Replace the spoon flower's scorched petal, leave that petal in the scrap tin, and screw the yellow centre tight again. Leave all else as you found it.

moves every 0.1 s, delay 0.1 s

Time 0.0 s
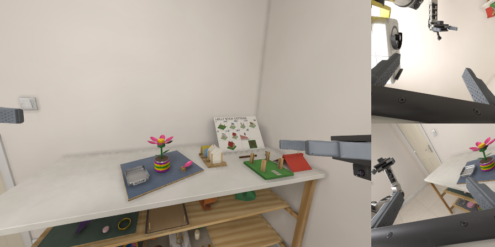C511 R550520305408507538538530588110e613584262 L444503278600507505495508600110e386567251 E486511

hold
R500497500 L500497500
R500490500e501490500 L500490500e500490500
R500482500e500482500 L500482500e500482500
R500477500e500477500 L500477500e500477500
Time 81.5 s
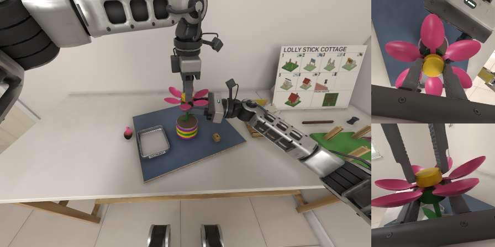C546 R497567338401496512512500599044e595577274 L500559337500600500507500400036e438509301 E500545

L500500500500556500500
L500500500500557500500
L500500500500557500500
L500500500500557500500
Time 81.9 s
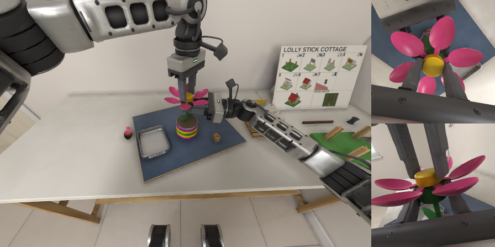C546 R497567338401496512512500599044e595577274 L500559337500600500432500426036e437512302 E500545

L500500500500557500500
L500500500500557500500
L500500500500557501500
L500500500500558501500
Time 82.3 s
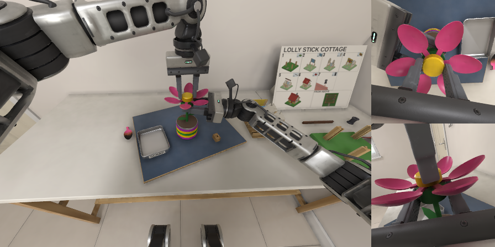C546 R497567338401496512512500599044e595577274 L500559337501600500400501500036e437514303 E500545

L500500500501559501500
L500500499501559500500
L500500499500559500500
L500500500500559500500
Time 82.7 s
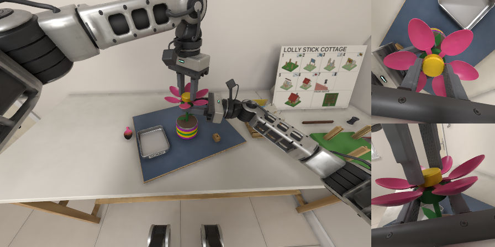C546 R497567338401496514514500599044e596577274 L500559337500600500432500573038e437516303 E500545

L501500500500559501500
L501500499500559500500
L501500500500559500500
L499500500500558500500
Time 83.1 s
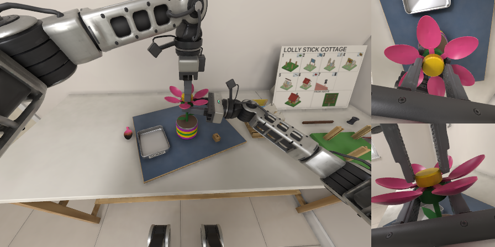C546 R497567338401496513513500599044e596577274 L501559337500600500509500600037e438518304 E500545

L500500500500558500500
L500500500500558500500
L500500500501559500500
L500500500501560500500
